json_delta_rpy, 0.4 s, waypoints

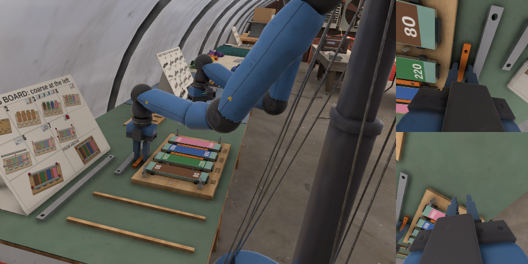R 400 -297 94, 2 0 -100, -71 -70 -1, 22. L 527 8 20, 0 0 -100, 100 0 0, 22. Base. Camera 150 913 530, 18 -91 -38, -97 -23 9

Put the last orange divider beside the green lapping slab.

{"right": {"position": {"x": 0.1, "y": -0.1, "z": 0.0}}, "left": {"position": {"x": 0.0, "y": -0.3, "z": 0.0}, "rotation": {"roll": 0.2, "pitch": -0.2, "yaw": -0.4}, "grip": 0.00}, "base": {"forward": 0.1, "left": 0.1, "turn_left": 0.0}}
